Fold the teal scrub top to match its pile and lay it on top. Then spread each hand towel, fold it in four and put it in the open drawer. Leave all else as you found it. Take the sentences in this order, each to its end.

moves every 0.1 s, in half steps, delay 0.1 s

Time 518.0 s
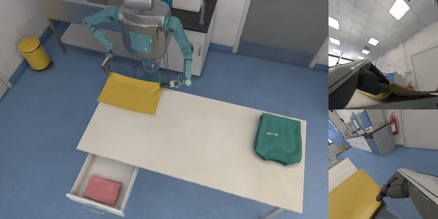C559 R370954619543551426411534471000t501559618i519531617m511558628e329898713 L479956588403522501518576563000t513461625i522450625m503450626e533927658

R506518517494498499500e533516544 L506518517495504503500
R504516518494498499500e530512540 L506516515495502503500
Re520508526 L502510510
R501504504 L501504504498502500500
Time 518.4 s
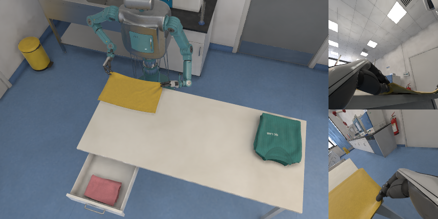C559 R371957622545548424411533468000t501559618i519531617m511558628e334901720 L480959591402520502517578560000t513461625i522450625m503450626e532928657

hold
L500500500
hold
hold
Le508496498
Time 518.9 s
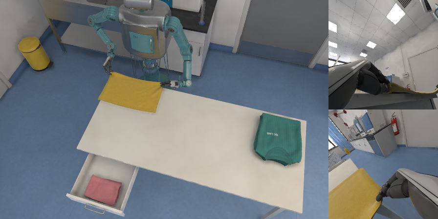C559 R371958622545547424411533468000t501559618i519531617m511558628e335901721 L480959591402520502518579559000t513461625i522450625m503450626e532928657

Le521490493
Le530486489
Le532486487
Rt515517492i500502501m494482491 L500502500500498500500t506467484i497521490m502510494
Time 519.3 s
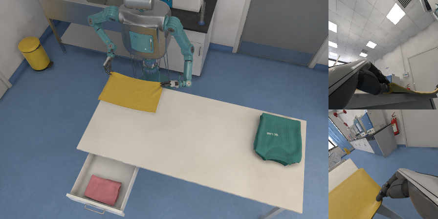C559 R371958622545547424411533468000t501559618i519531617m511558628e335901721 L480959591402520502518579559000t513461625i522450626m503450626e537926655

R499504502499500502500t513494503i502521508m494496496 L500504500t504489495i499497500m501493499
R499506502499502502500t509467507i503544511m496515498e515508513 L500506502498498499500t502518500i500477501m500479500
R500506502t515459507i502541507m498520498e520512516 L502506500t502526500i500470500m499467501
R500504502500502502500t517457506i499530500m497519497e520510514 L502506500t502532499i499471498m500474498e489504505
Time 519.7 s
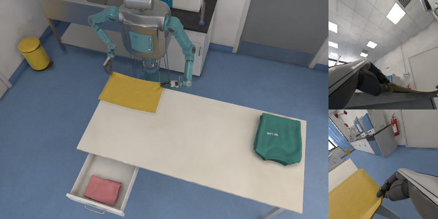C559 R371959623544547423411532469004t504544622i522560627m506566627e337903723 L480960592402521501518579558014t514467625i521438627m504437626e537926654

R500506502t510474500i499516498m498514498e517510512 L500504500500498500500t500517499i499485498m500487498e485506507
R498506500499502502500t504489499i500508499m499506499e519510512 L499504502498498499500t500505499i500495499m500498498e487506507
R500506502t500497500e519510512 L500506502498498499500m500501500e489504505
R500506502498500509500e524512515 L500506502497494497500i500501500e493504514
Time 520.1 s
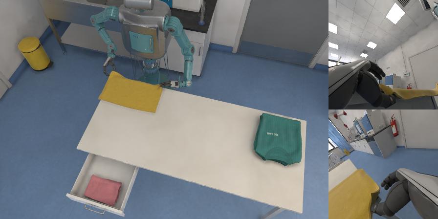C559 R371960623542547423410530470056t516511624i521582625m504582625e341905726 L481961592402522500517580558057t515489624i521417625m504417625e534927656

R500504502497494521500e531516518 L500502502496488491500
R500502502495490532500e537516520 L501502504495482487500
R500500502496488536500e540516522 L501500504494480485500
R503504503496488536500 L499500504494480485500
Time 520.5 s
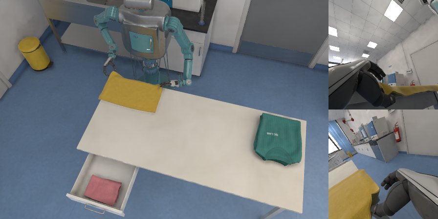C559 R371961623538551423408518466056t515511624i521582625m504582625e346907729 L481962592404527492517580557055t515488624i521418625m504418625e535927661

R502504501496488536500 L499500504493480485500
R502502501496488536500 L499502504493480485500
R500504502496490534500 L499502506495482487500
R502504501494490534500 L499500506495482487500
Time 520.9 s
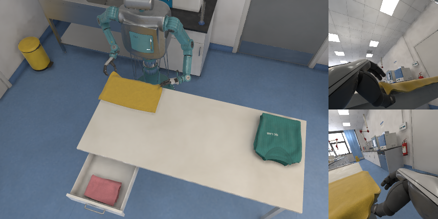C559 R371961624530558425410492457056t515511624i521582625m504582625e351909731 L481963592410537477518581556055t515488624i521418625m504418625e534926671

R502504501494488536500 L499500504493480485500
R502502501496488536500 L499502504493480485500
R501504504496488534500 L497502505494480485500
R503504503496488534500 L497502505494480485500
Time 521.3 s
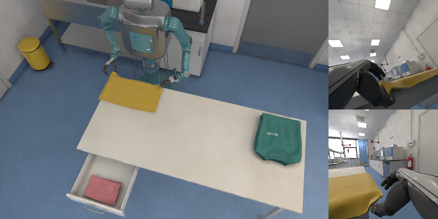C559 R371962624520563425420465450056t515511624i521582625m504582625e353911731 L481964593420545461519581555055t515488624i521418625m504418625e530924681

R502504501496488536500 L499502504493482485500
R502504501496488536500 L497502505493482485500
R502504501496488534500e487500487 L497502503495480487500
R500504502496488534500 L497502503495480487500
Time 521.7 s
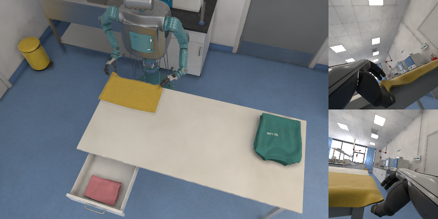C559 R371963625510564424437445445056t515511624i521582625m504582625e352911730 L481964593431551449521582554055t515488624i521418625m504418625e523923689

R500504502496488534500 L497502505494482485500
R500506502496488534500 L497502505493482485500
R503506503496488536500 L499502502493480485500e467492526
R501504504496490536500 L497502503494480485500e474490522
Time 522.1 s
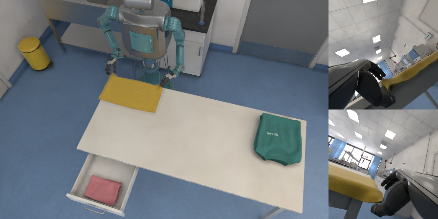C559 R371964625502563423455431443056t515511624i521582625m504582625e351911728 L481965593443555439522582553055t515488624i521418625m504418625e517922693

R502504501496488534500 L497502503494480485500e476490522
R502506501496488534500 L497502505493482485500e472490519
R500506502496488536500 L497502503493482485500e471492517
R500504502496490528500 L497502503495484489500
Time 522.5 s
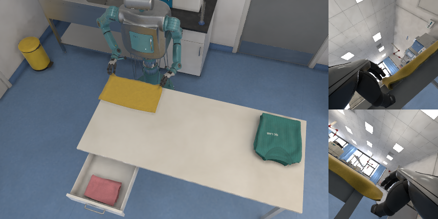C559 R371965626492560420479421443056t515511624i521582625m504582625e350912726 L481965594458557429523582552055t515488624i521418625m504418625e512920698

R500502502
hold
hold
hold
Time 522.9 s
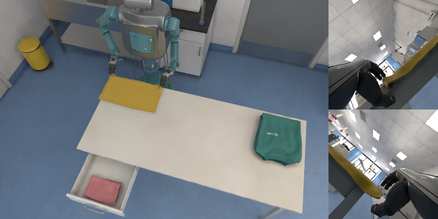C559 R371965626489557419491418443056t515511624i521582625m504582625e349912725 L481965594467557425524582552055t515488624i521418625m504418625e507919700

Le510500500
Le522500497
R500500500500500502500 Le534498496
Le538498495
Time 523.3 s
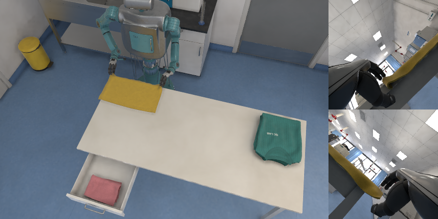C559 R371965626489557419491418443056t515511624i521582625m504582625e349912725 L481965594466557425524582552055t515488624i521418625m504418625e512919699

Rt500503500i500498501m500498501 L498502500t500498500i500502500m500502500e534500494
R503506493496500499500t500506500i500495501m500496501 L484504500496500501500t500495500i500505500m500505500e510504491
R505510487492500500500i500495500m500495500 L469508499493500504500e489510488
R505510485492500502500t500505500i500495500m500495500 L466508496491500504500t500495500i500505500m500505500e482514486
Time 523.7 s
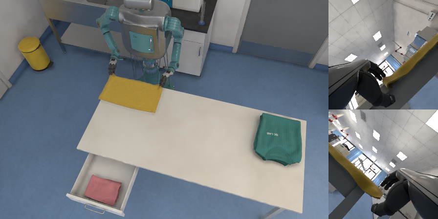C559 R371966625488556418492417445050t515515624i521579626m504580626e350914724 L479966594466556424523583551049t515486624i521421625m504421625e514919697

R505508485492500502500t500501500m500499500 L472506494493500504500t500496500i500504500e486512485
R503504485492500502500t500510498i500492499m501497499 L479502490493500504500t500494500i500504500e492510483
R501500485492500500500t499500500i500499500m500499500 L485500489493500504500t499500500i500500501e496510484
R501498487492500500500t500508499i500494499m500496500 L491498488494500501500t500496500i500502500m500502500
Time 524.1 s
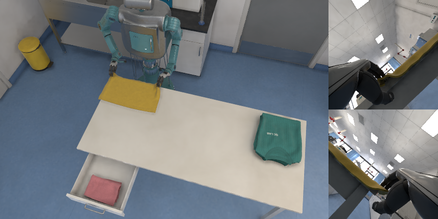C559 R372967622488550414493414450038t515521624i521573625m504576625e352917721 L473967592465550421520586546040t515480624i521426625m504425625e512922694

R499498488494500501500t500497500i500501500m500499500 L496494491494502501500t500501500i501500500m500501500
R498494492496500501500t500498500i500502500 L497492495i500501500
R500488498 L500488498499500502500
R500482500 L500484498
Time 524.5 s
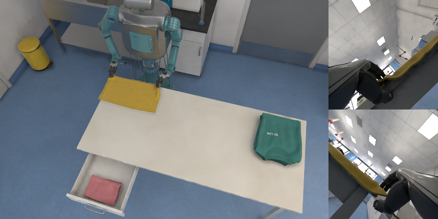C559 R372966620488547413493412454039t515520624i521574625m504574625e353917720 L472965590464547420520588543039t515480624i521426625m504426625e512923693

R500480500 L502480500
R498480500 L502480500
R498480500i500499500 L502480500
R498480500502500500500 L502482500501500498500
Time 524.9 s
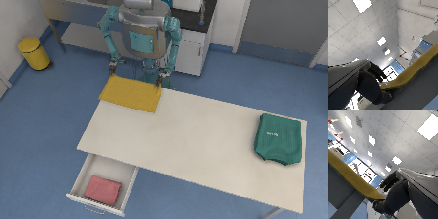C559 R372962620487547413493412454040t515520624i521575625m504574625e351916721 L472962590464547420519588543040t515481624i521426625m504426625e512922695

R499480502 L504482499503500497500
R499484502504500499500 L505484497
R499488502506500499500 L507486496504500499500
R496492501 L509492496504500499500
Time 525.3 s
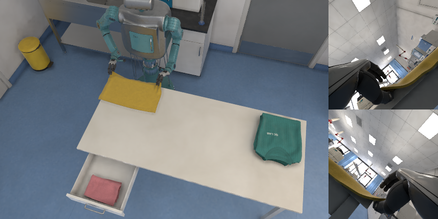C559 R372958620488549414492413451040t515519624i521574625m504574625e349913723 L473958590464549421520587545040t515481624i521426625m504426625e515920697

R496494501504500501500 L511496495503500497500e501496504
R498496499504500501500 L511498495503500497500e497496505
R498498500504500499500 L511496495506500499500e499498504
R500498500504500499500 L511498495506500499500
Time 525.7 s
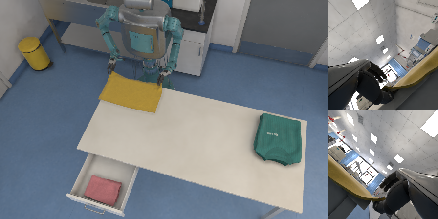C559 R371957620487552415493414449040t515519624i521574625m504574625e348912724 L475957589465552422522586547040t515481624i521426625m504426625e515920697

R500498500506500499500 L511498495
L507498496501500498500
hold
hold
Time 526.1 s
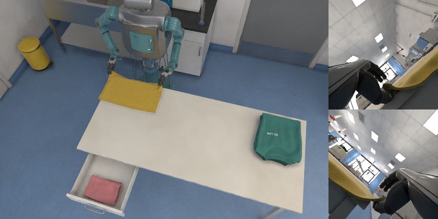C559 R371957620488555417492416446040t515519624i521574625m504574625e348911725 L477956588465554424523584549040t515481624i521426625m504426625e516919697

hold
R500498500t500504500i500495500m500496500 Lt500495500i500505500m500504500e490500502
L502498500
R498498500t500504500i500495500m500496500 Li500505500m500504500
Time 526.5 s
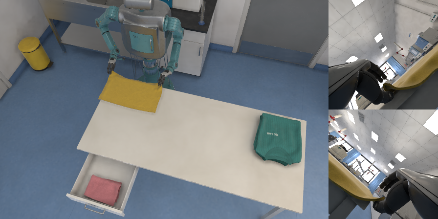C559 R371957620488554417492416446034t515522624i521570625m504572625e348911725 L478956588466555424523584550033t515478624i521430625m504429625e515919698

Rt500503500i500495500m500496500 L502500501t500496500i500505500m500504500
R499500502t500503500i500495500m500496500 Lt500496500i500505500m500504500
Rt500503500i500495500m500496500 L500502502t500496500i500505500m500504500
R500504502t500503500i500495500m500496500 L500504500t500496500i500505500m500504500
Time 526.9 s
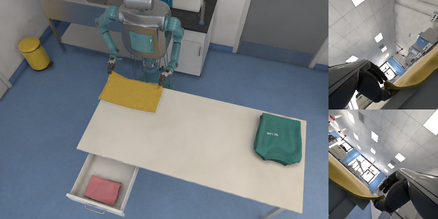C559 R370957621488554417492416446026t515525624i521565625m504567625e347911725 L478956588466555424523584550025t515474624i521435625m504433625e515919698

R500506502t500503500i500495500m500496500 L502506500t500496500i500505500m500504500
R500506502t500504500i500495500m500496500 L502506501t500496500i500506500m500504500
R499506502t500504500i500495500m500496500 L502506501t500496500i500506500m500504500
R499506502t500504500i500495500m500496500 L502504501t500496500i500506500m500504500
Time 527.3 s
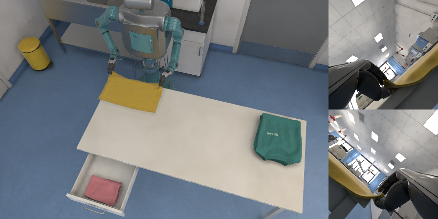C559 R371958621488554417492416446016t515529624i521559625m504562625e348911725 L478958589466555424523584550014t515469624i521442626m504439625e515919697

R500504502t500504500i500495500m500496500 L500504502t500496500i500506500m500504500
R501504504t500504500i500494500m500496500 L501506504t500496500i500506499m500504500
R501506504t500504500i500494499m500496500 L501506504t500495500i500507499m500505500
R501506504t500504500i500494499m500496500 L503506503t500495500i500506499m500505500
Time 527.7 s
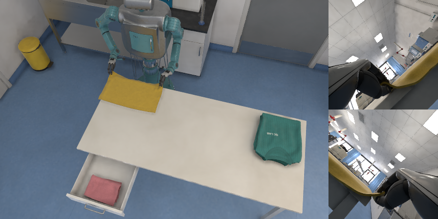C559 R370959622488554417492416446007t515533624i521553626m504558625e348911725 L478959589465555424523584550005t516465625i521448626m504443625e515919697

Rt500504500i500495499m500496500 Lt499494500m500505500
R500502500t500505500m500496500 Lt499492499m500505500
Rt500506500m500495500 Lt500497499i500503499m500505500
R500500500t500504499m500495500 Lm500505500
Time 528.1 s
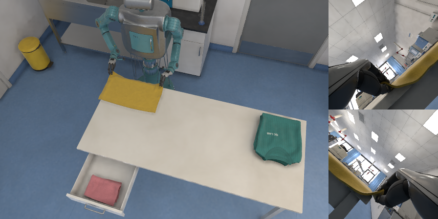C559 R371960622488554417492416446002t516535625i522551626m504553626e348911725 L479959589466555424523584550000t515464626i521448626m504449626e515919698

Rt500502499i500497499m500494500 Lt501488497i499507498m500502499
Rt500510497i499494498m500497498 Lt502474491i498515494m501505497
Rt502524492i498486494m500494496 Lt504463483i497523489m501508494
Rt503536484i497479489m501491493 Lt505460480i497525487m501511493
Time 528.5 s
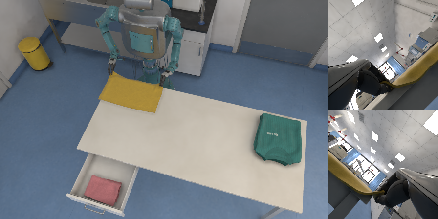C559 R371960622488554417492416446001t516534625i522550625m504551626e348911725 L479959589466555424523584550000t515463625i521450626m504450626e515919698

Rt504539481i496476487m501488493 Lt505461480
hold
hold
hold
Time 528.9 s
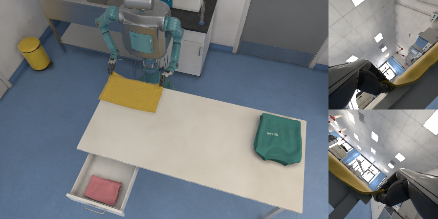C559 R371960622488555417492416446000t516537625i522550626m503550625e348911725 L479959589466555424523584550000t515461625i521449626m504451625e515919698

hold
Rt506532483m501497498
hold
hold
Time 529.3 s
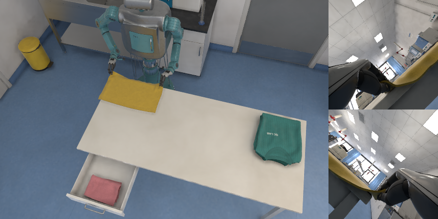C559 R371960622488555417492416446000t514541624i522550626m504544622e348911725 L479959589465555424523584550000t515461625i521449626m504451625e515919698

hold
R496486493506500499500 L497486495508500498500
R495470487514500499500 L495472487513500495500e512492507
R494464483518500498500 L494464485515500493500e521492503
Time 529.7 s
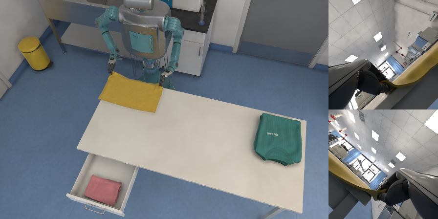C559 R370957621488558420492419442000t514541624i522550626m505544622e347909726 L478957588466559426524581554000t515461625i521449626m504451625e516919698

R496464482518500498500 L494464485515500493500e536494496
R496462482516500498500 L494464485517500492500e556494485
R496464484516500498500 L496468484515500494500
R498478490 L498478490509500496500
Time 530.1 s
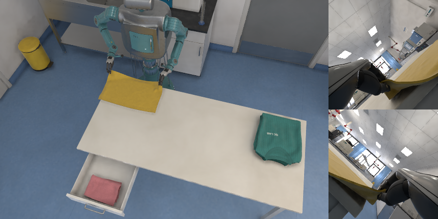C559 R369950617489568428490427432000t514542624i522550626m505544622e345906728 L477950585470568434528573562000t515461625i521450626m504451625e527917695

R499492496
hold
hold
hold
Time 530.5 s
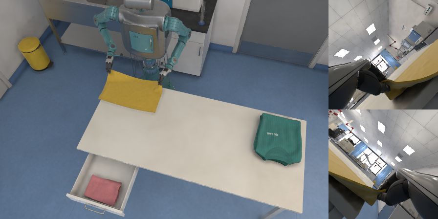C559 R369949617489569429490428432000t514542624i522551626m505544622e345906728 L477949585470570435529572563000t515461625i521450626m504451625e529917694

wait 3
L498498500
hold
L498496500498502500500
L496496501
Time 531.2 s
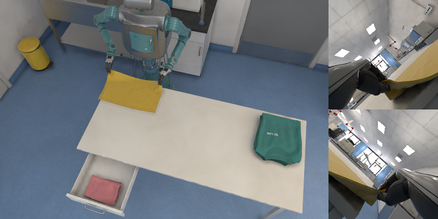C559 R369949617489569429490428432000t514542624i522551626m505544622e345906728 L477948585470570435529572563000t515461625i521450626m504451625e529917694

L496496499
L496496499500502502500e498502499
L494494501500504502500e498502500
L494496501500504500500e500502500
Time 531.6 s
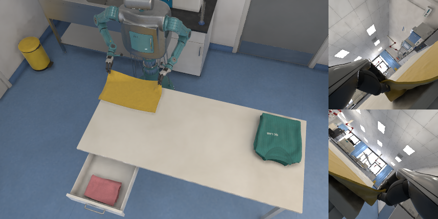C559 R369949617489569429490428432000t514542624i522551626m505544622e345906728 L476947585468569435530573562000t515461625i521450626m504451625e529917694

L494496501500504500500e501502498
L494496501e501500498
L496498501502502500500e501500498
L496500501502502500500e501500498
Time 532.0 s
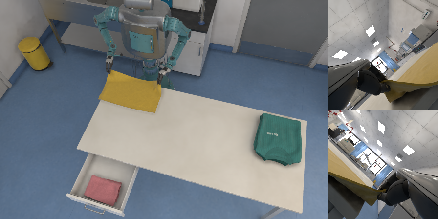C559 R369949617489569429490428432000t514542624i522551626m505544622e345906728 L475947585467569436531572562000t515461625i521450626m504451625e529917694

L496500501502502500500e501500498
L498500500504502499500e501500498
L500502500e501502498
L502502500504500499500e501502498
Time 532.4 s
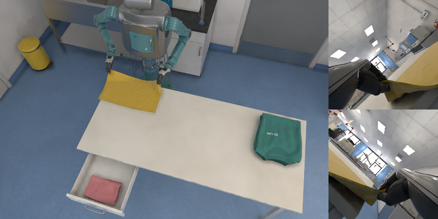C559 R369949617489569429490428432000t514542624i522551626m505544622e345906728 L474947585467570437532571563000t515461625i521450626m504451625e530917693

L501502498503498497500e501500498
L503502497503498497500
L505502497502498500500
L505500497502496500500e500502500
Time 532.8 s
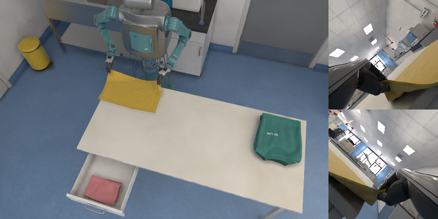C559 R369949617489569429490428432000t514542624i522551626m505544622e345906728 L475947585468572439533569564000t515461625i521450626m504451625e530918693

L505500495501496498500e500502500
L505498497501496498500e501500498
L505498497e502500500
L505500497500496500500
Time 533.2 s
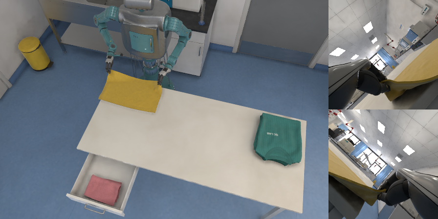C559 R369949617489569429490428432000t514542624i522551626m505544622e345906728 L476947584471573438532568566000t515461625i521450626m504451625e530918693

L505500497e500500500
L503498497e503498497
L501498498500498500500e503500497
hold
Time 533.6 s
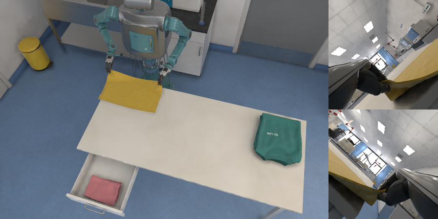C559 R369949617489569429490428432000t514542624i522551626m505544622e345906728 L477947583472573438530568566000t515461625i521450626m504451625e530918692

L500500500
hold
hold
R496484493510500498500 L499488494507500496500
R492470483518502496500 L499476488513500493500
